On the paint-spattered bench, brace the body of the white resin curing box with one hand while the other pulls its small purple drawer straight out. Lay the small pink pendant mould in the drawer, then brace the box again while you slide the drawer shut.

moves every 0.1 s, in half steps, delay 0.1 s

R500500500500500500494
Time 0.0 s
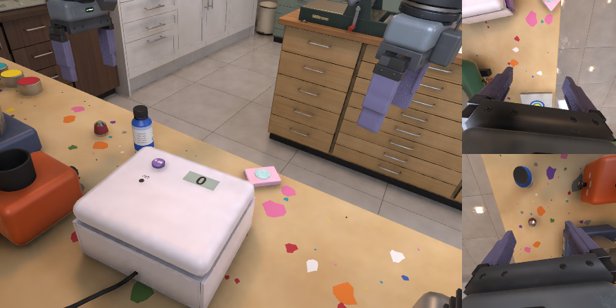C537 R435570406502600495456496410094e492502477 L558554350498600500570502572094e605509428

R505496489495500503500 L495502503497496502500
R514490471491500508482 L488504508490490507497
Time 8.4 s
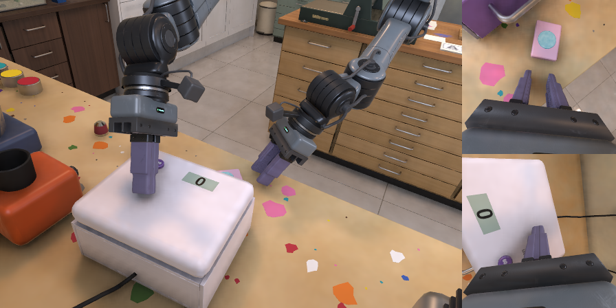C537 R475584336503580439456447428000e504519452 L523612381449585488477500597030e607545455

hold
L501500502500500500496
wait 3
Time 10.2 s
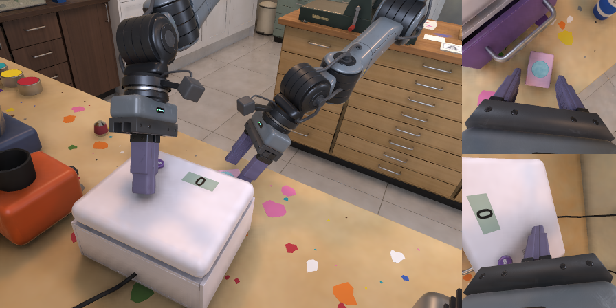C537 R475584336503580439455447428000e504519452 L509609379449585488477500597066e599543447

L484518498
hold
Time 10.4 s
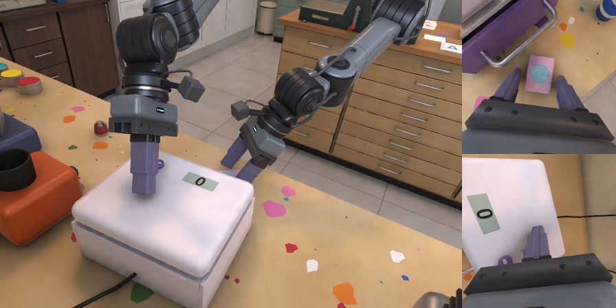C537 R475584336503580439455447428000e504519452 L507611378449585488477500597066e598543446

L498502501
hold
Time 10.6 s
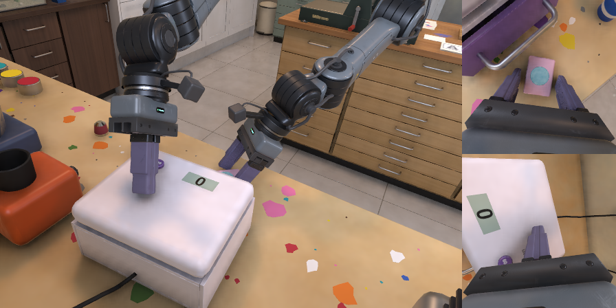C537 R475584336503580439455447428000e504519452 L507612378449585488477500597066e598543445

L500502500500500500464
hold
L501500502
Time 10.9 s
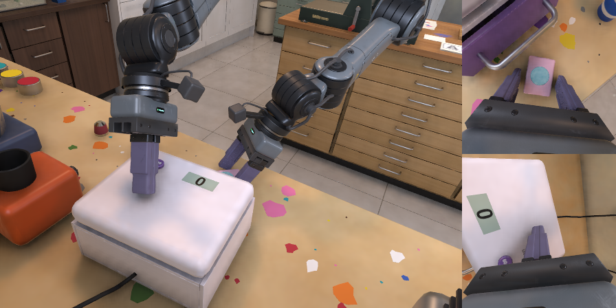C537 R475584336503580439456447428000e504519452 L506612378449585488477500597066e597543445

hold
hold
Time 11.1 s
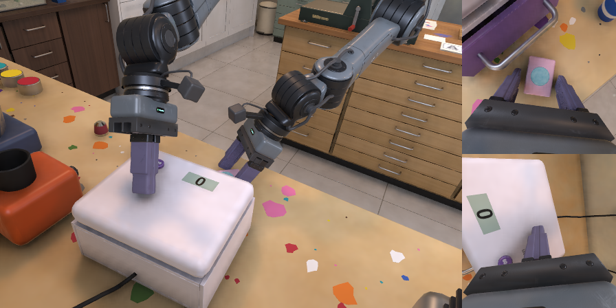C537 R475584336503580439456447428000e504519452 L507612378449585488477500597060e598543445

hold
hold
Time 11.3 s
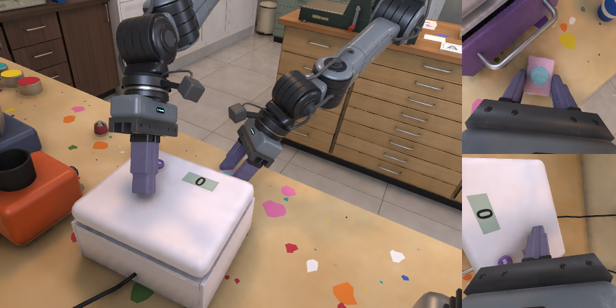C537 R475584336503580439456447428000e504519452 L507612378449585488477500597049e598543445

hold
L519488504
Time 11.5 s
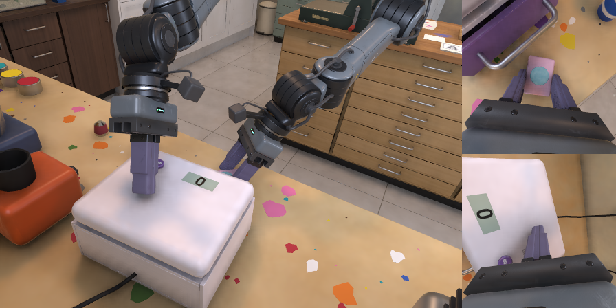C537 R475584336503580439456447428000e504519452 L507612378449585488477500597049e598543445

L543474503500498500500
L565476490500492500500
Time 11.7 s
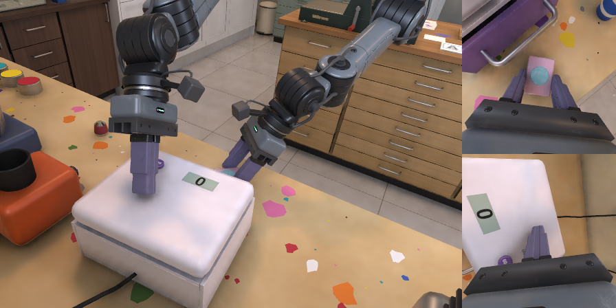C537 R475584336503580439456447428000e504519452 L511609378449585488476500597049e600544449

L579484474500488500500
L586490464500484500500e514502532
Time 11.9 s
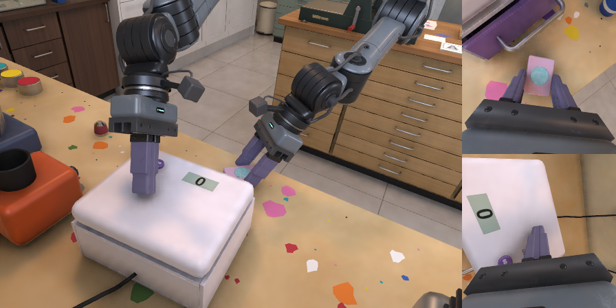C537 R475584336503580439456447428000e504519452 L520607376449585485472500596049e603544452

L589496460500482500500e509500525
L584504463500484500500e512500514
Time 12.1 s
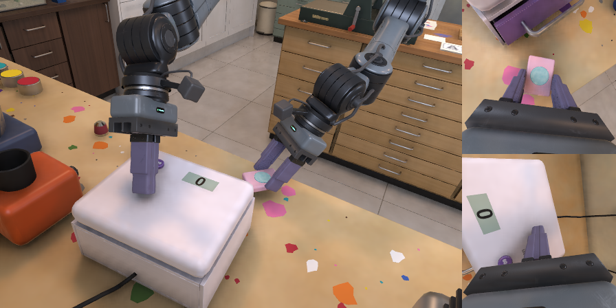C537 R475584336503580439456447428000e504519452 L529606371450585482465500594049e604544455

L578512465500486500500e515502504
L560520474500492500500
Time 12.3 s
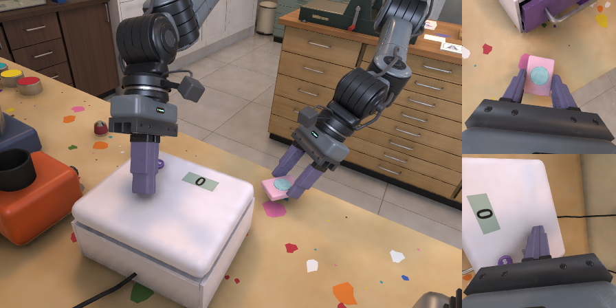C537 R475584336503580439456447428000e504519452 L538607367451585479460500592049e606544456

L540528485500496500500
L520522494
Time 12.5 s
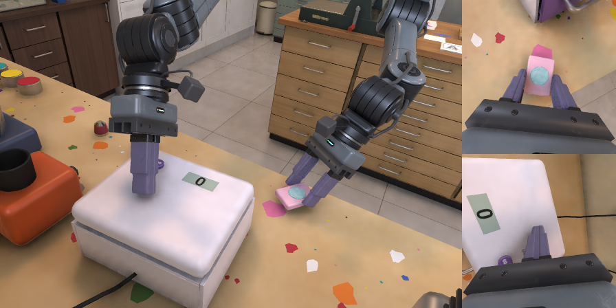C537 R475584336503580439456447428000e504519452 L543610365451585479459500591049e607545456

L504512499500500500517
L500504500
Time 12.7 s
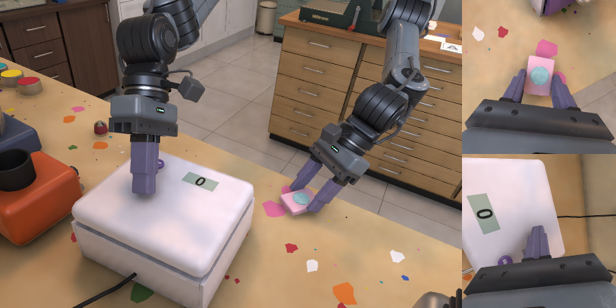C537 R475584336503580439456447428000e504519452 L544612365451585479459500591049e607545455

hold
hold
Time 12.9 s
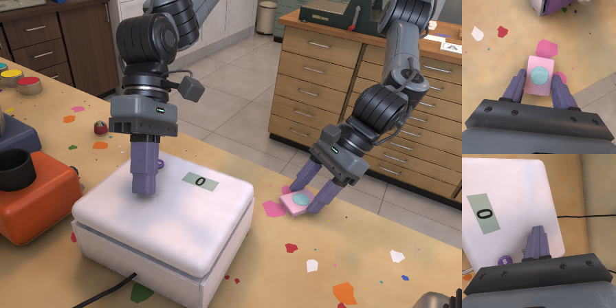C537 R475584336503580439456447428000e504519452 L544612365451585479459500591064e607545455

hold
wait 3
L504480502
